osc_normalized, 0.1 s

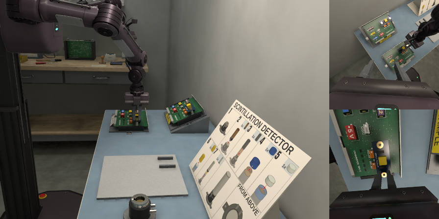R 483 -59 866, 0 0 -100, 100 -4 0, 14. L 469 210 1139, 38 -33 -87, -65 -76 0, 60. Base. Camera 439 -1280 1321, 14 94 -32, 99 -13 4

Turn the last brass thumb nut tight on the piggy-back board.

[0.000, 0.000, 0.000, 0.000, 0.003, -0.326, 0.84, 0.000, 0.000, 0.000, 0.000, 0.000, 0.000, -0.08, 0.000, 0.000, 0.000]
